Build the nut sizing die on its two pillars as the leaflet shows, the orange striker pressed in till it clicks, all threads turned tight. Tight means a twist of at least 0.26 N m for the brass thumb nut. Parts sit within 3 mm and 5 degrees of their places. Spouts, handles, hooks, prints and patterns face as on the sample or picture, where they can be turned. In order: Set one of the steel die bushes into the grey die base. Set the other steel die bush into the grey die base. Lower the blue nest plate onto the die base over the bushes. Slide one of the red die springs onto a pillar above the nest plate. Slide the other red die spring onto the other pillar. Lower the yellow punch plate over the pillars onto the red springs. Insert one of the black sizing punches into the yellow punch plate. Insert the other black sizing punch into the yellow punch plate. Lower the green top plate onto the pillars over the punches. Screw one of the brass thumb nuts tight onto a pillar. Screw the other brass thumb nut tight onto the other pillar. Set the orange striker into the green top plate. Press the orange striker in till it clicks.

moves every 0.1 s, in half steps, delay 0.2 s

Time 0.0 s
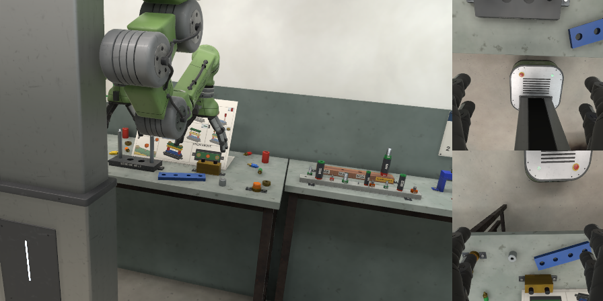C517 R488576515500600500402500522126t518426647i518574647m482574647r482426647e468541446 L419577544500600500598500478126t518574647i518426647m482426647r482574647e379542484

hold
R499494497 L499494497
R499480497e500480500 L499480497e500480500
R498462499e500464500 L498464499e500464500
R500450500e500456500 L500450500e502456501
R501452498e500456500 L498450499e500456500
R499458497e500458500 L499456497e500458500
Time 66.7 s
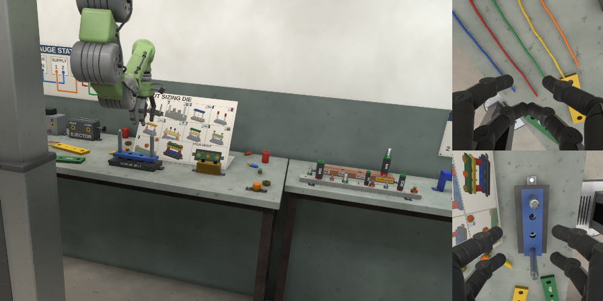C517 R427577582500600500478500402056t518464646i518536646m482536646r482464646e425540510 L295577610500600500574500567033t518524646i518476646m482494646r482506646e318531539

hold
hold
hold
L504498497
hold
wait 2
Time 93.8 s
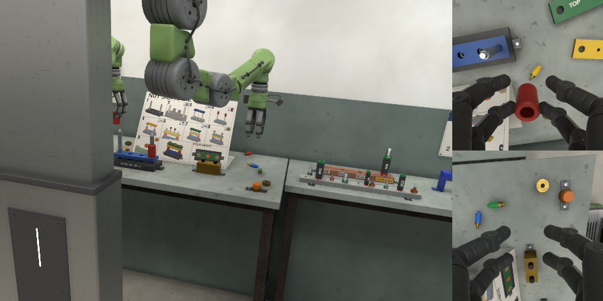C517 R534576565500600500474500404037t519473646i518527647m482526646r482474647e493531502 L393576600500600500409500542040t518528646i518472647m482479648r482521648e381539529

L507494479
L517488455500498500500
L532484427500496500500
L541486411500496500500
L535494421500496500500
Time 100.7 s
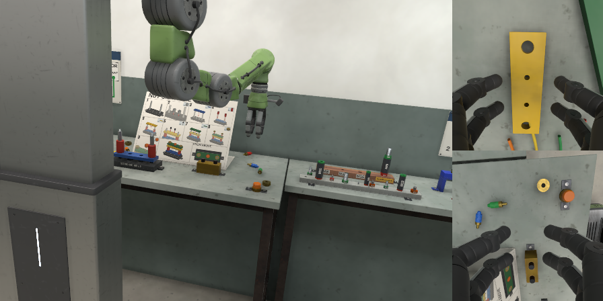C517 R534577565500600500474500403037t519473646i518527647m482526646r482474647e493532502 L346610612500600500456500410059t518538646i518463647m482463647r482538647e363548536

L501512498t500498500i500503500m500503499r500497500
L501528498t500493499i500510498m500511498r500490498
L501536498t500498500i500503500m500504500r500496500
L500534500500500500500i500499500m500498500r500501500
L501528498m500495501
L501520498
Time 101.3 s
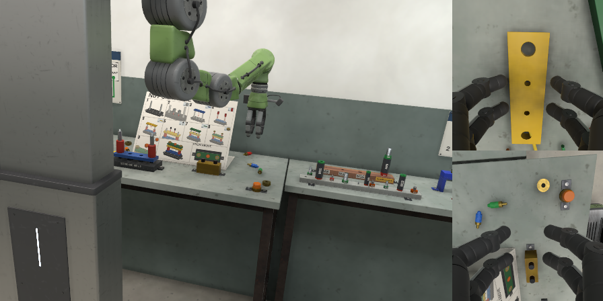C517 R534577565500600500474500403037t519473646i518527647m482526646r482474647e493532502 L346616612500600500456500410050t518534646i518468646m482469646r482532646e363548537

L501510498
hold
hold
L499500497m500498500
Lt500498500i500502500m500502500r500497500
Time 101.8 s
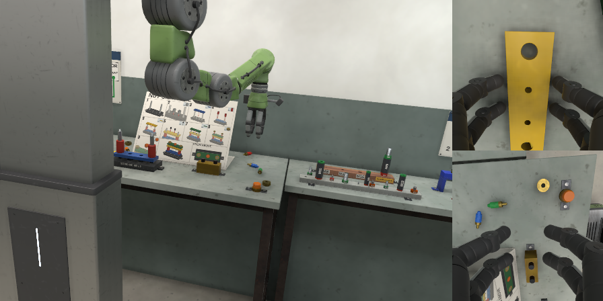C517 R534577565500600500474500403037t519473646i518527647m482526646r482474647e493531502 L346619612500600500456500410055t518535646i518465646m482465646r482535646e363548537

Lt500495500i500505500m500505500r500495500
hold
Lt500495500i500505500m500505500r500495500
Lt500499500i500504500m500505500r500495500
Lt500496499i500506499m500506499r500494499
L499500497500498500500t500489497i500516496m500516496r500484496
Lt500482495i500525492m500525492r500475492
L499500497500500500500t500482495i500526492m500526492r500474492
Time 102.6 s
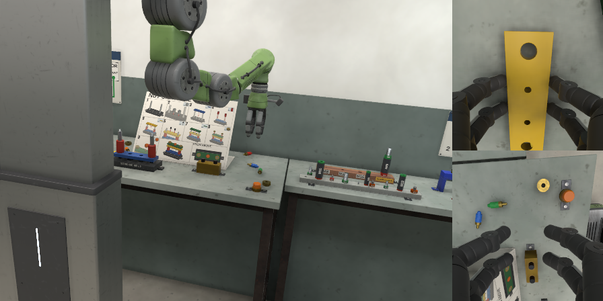C517 R534577565500600500474500403037t519473646i518527647m482526646r482474647e493532502 L346619612500600500456500410045t518531646i518469646m482470647r482531647e363548537

Li500526492
L501498498
L505488496
L510474494
L529452488500498500500
L551434477500496500500
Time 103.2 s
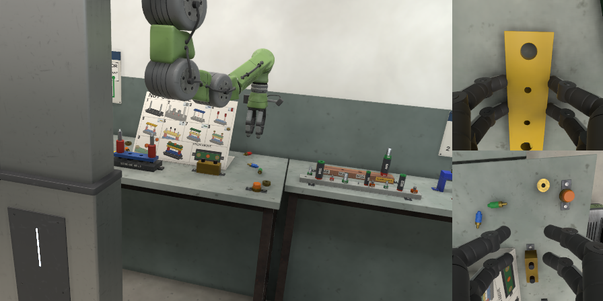C517 R534577566500600500474500403037t519473646i518527647m482526646r482474647e493532502 L346619612500600500457500410042t518529646i518471646m482471646r482529646e363548537

L568418470500494500500
L576412468500492500500
L579408467500492500500
L581410466498492499500
L584414465498490499500
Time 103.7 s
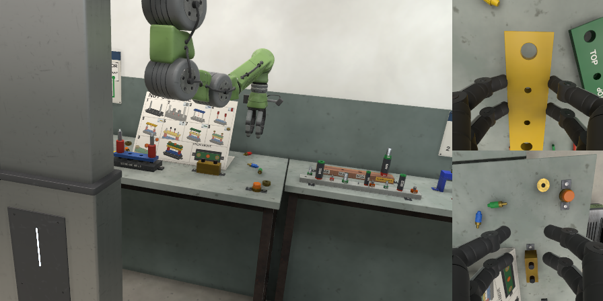C517 R534577565500600500474500403037t519473646i518527647m482526646r482474647e493531502 L359603607500600500460500408042t518529646i518471646m482471646r482529646e369551530

L587420464498490499500
L593428461498490499500
L599436458498490499500
L605448456498492499500
L608462453500492500500
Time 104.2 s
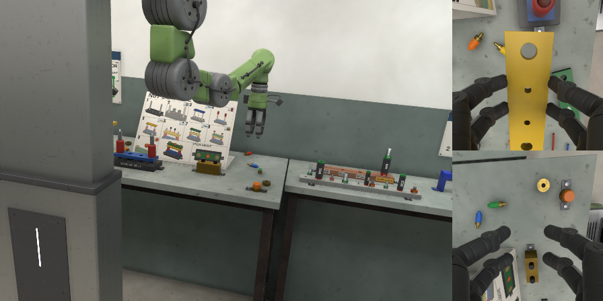C517 R534577566500600500474500403037t519473646i518527647m482526646r482474647e493531502 L381582598500600500468500405042t518529646i518471646m482471646r482529646e376547525

L611480453500492500500
L611494453498492499500
L603512455498494499500
L591526460
L563536470501498498500
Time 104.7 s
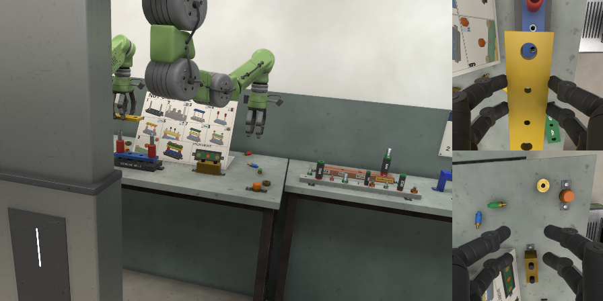C517 R534577565500600500474500403037t519473646i518527647m482526646r482474647e493531502 L410574586499600500475500403042t518529646i518471646m482471646r482529646e385540518

L533536484
L510522494
L501506498
hold
hold
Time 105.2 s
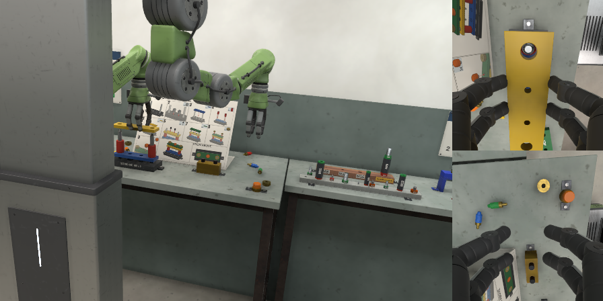C517 R534577565500600500474500403037t519473646i518527647m482526646r482474647e493532502 L424582580500600500477500403042t518529646i518471646m482471646r482529646e389547516

hold
hold
L499506497
L499514497
L499516497
L496514498e500502500
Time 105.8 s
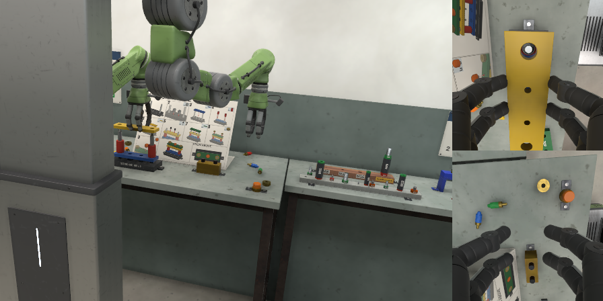C517 R534577565500600500474500403037t519473646i518527647m482526646r482474647e493531502 L424583580500600500477500403042t518529646i518471646m482471646r482529646e389547516

L496514498e500500500
L497512496e500500500
L499508497500500500500
hold
hold
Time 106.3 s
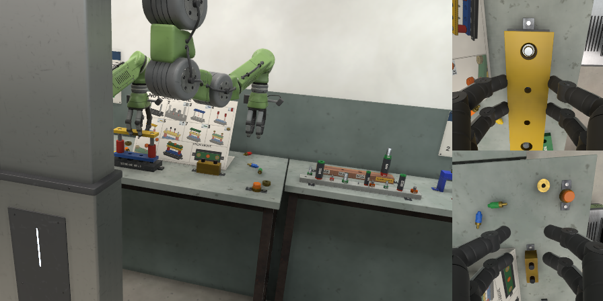C517 R534577565500600500474500403037t519473646i518527647m482526646r482474647e493531502 L424587580500600500477500403042t518529646i518471646m482471646r482529646e389549516

hold
L499516497
L499534497
L497538496
L499528497
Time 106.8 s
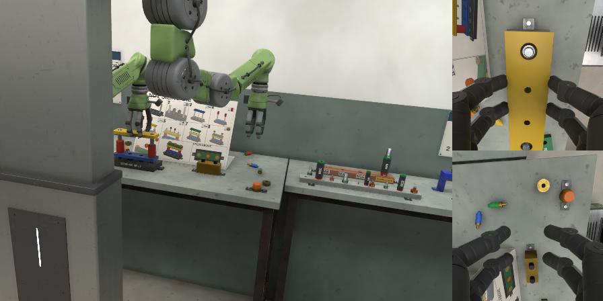C517 R534577565500600500474500403037t519473646i518527647m482526646r482474647e493531502 L424589580500600500477500403042t518529646i518471646m482471646r482529646e389549515

L499514497
hold
hold
R488502498500480500500t500502500i500497500m500498500r500503500 L499500497t500487497i500519495m500519495r500481495
R473510499500458500500t500504500i500495500m500496500r500506500 Lt500496499i500507499m500507499r500493499
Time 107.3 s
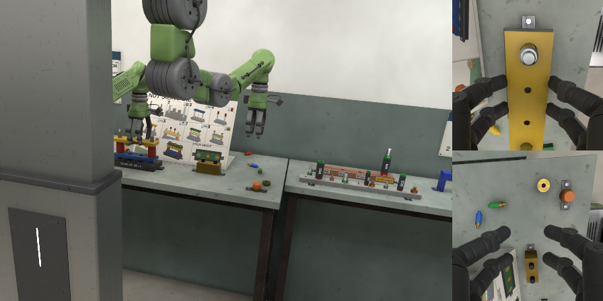C517 R534577566500600500474500403037t519473646i518527647m482526646r482474647e493531502 L424596580500600500477500403042t518529646i518471646m482471646r482529646e388552514

R452520502500442500500i500495500 Lt500501500i500499500m500499500r500501500
R436526505500432500500t500504501i500495500m500496501 L496496498t500501500i500499500m500499500r500501500
R422532506500424500500t500501500i500497499m500498500r500503499 L496478498t500502500i500499500m500499500r500502500
R416538505501420498500t500505499i500491498m500492498r500509498 L493458501t500502500i500499500m500499500r500502500
R413542506501422498500t500502499i500498499m500498499r500502499 L468448508t500505500i500496500m500496500r500505500
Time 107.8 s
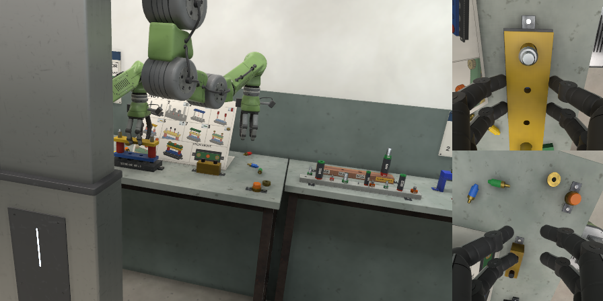C517 R525581566500600500512500401029t519477646i518522647m482523646r482479647e489533500 L424595580500600500477500403046t518531646i518469646m482469646r482531646e388552514

R414544504500426500500t500506498i500493498m500493498r500507498 L437454516
R420544505499434502500t500500501i500503501m500502501r500496501 L406466527i500496500m500496500
R429544505501446503500 L387482533
R450540505502466501500 L377496528t500501500
R468534501 L373504518
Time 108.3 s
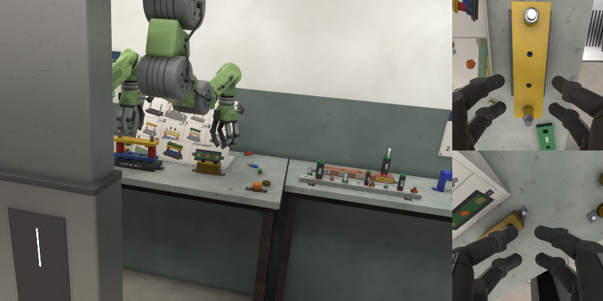C517 R504592568500600499572499430017t519483645i518516645m482517645r482485645e480537495 L413585584500600500477500403054t518535646i518465646m482465646r482535646e385548516

R485520499 L371510504r500501500
L372512493
L374516481
L375516475
L380518470
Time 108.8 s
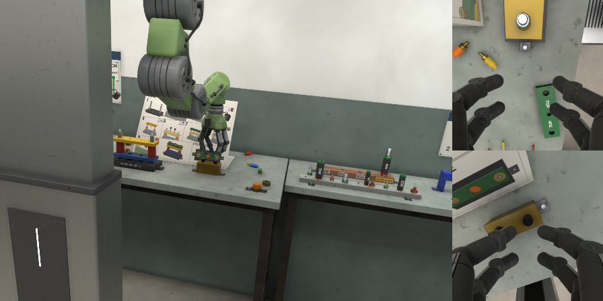C517 R496599569500600500581500442023t519481647i518519646m482520646r482480646e477540494 L380586588501600500477500403056t518536646i518464646m482464646r482536646e375548514

L387520470
L412516474
L441510480
L470504489
hold
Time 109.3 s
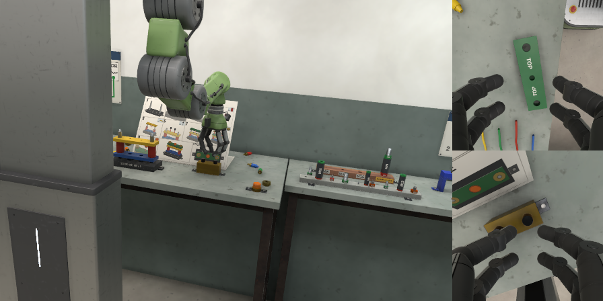C517 R496599569500600500581500442023t519481647i518519646m482520646r482480646e477540494 L351591581501600500477500403056t518536646i518464646m482464646r482536646e369550509

hold
R501498498500498500500
hold
hold
R501514498
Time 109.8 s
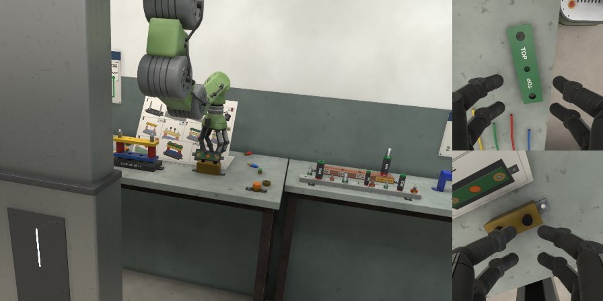C517 R496599569500600500581500442023t519481647i518519646m482520646r482480646e477540494 L347591580500600500477500403056t518536646i518464646m482464646r482536646e368550509

R502528501
R502536501
R502534501
R499528497
R502520496
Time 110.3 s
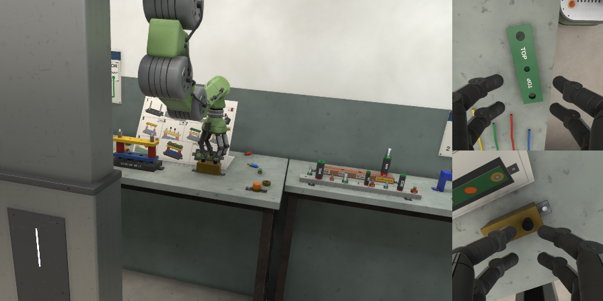C517 R496604569500600500582500442023t519481647i518519646m482520646r482480646e477541495 L347591580500600500477500403056t518536646i518464646m482464646r482536646e368550509

R501510498
hold
R499498497
hold
Rt500503500i500498500m500498500r500503500
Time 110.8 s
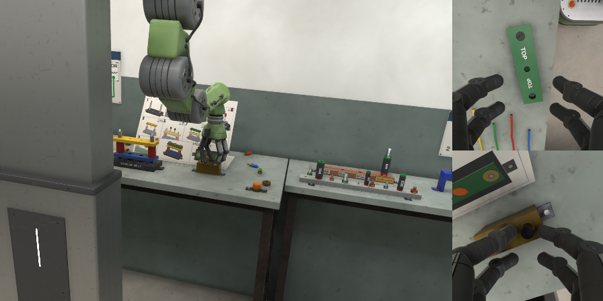C517 R497609569500600500582500442023t519481647i518519646m482520646r482480646e477543494 L347591580500600500477500403056t518536646i518464646m482464646r482536646e368550509

Rt500505500i500496500m500496500r500505500
Rt500506500
Rt500505500i500495500m500496500r500505500
Rt500505500i500495500m500496500r500505500
Rt500501500i500501500m500496500r500505500
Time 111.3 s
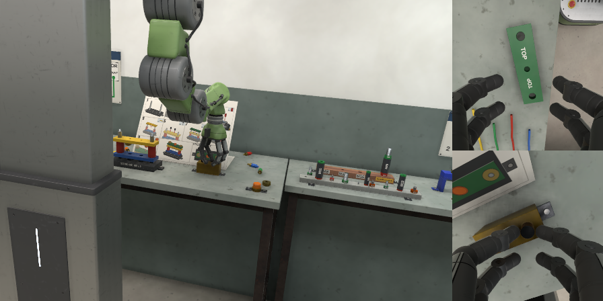C517 R496609569500600500582500442016t519485647i518517646m482517646r482484647e477543494 L347591580500600500477500403056t518536646i518464646m482464646r482536646e368550509

R501500498i500501500m500496500r500505500
Rm500495500r500505500
Rr500505500
Rm500495500r500505500
Rm500495500
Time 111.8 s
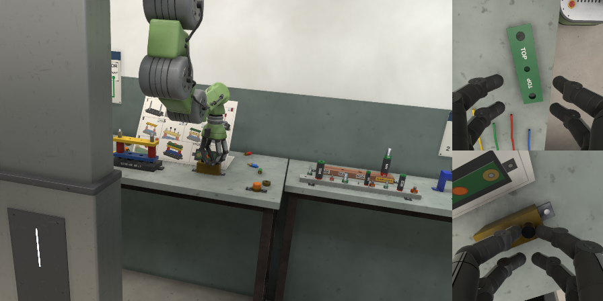C517 R496609569500600500582500442015t519486647i518517647m482511646r482491647e477543494 L347591580500600500477500403056t518536646i518464646m482464646r482536646e368550509

Rm500495500
R501496498t500505498i500494498m500496498r500505498
R501486498t500509497i500488496m500491495r500511495
R499470497t500513495i500482493m500485492r500517491
R497450501500502500500t500512495m500485492
